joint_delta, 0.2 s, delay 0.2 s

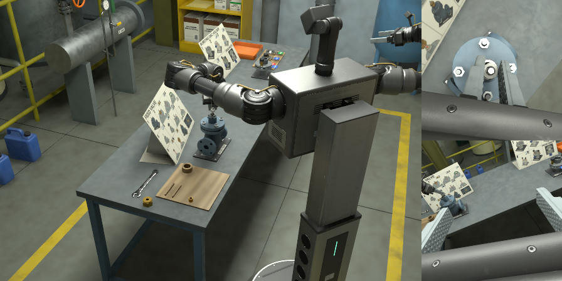R joints 91 125 -63 123 -35 38 -82, 333 -520 1394, 82 49 -29, 50 -87 -4, 110. L joints 92 29 -108 98 -52 -24 -43, 637 160 1043, 50 -16 -85, -30 -95 0, 18. Torso joints 870. Base. Camera -1101 979 2118, 76 -35 -55, -42 -91 0

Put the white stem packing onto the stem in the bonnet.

L477499494487523486481482 B500500500
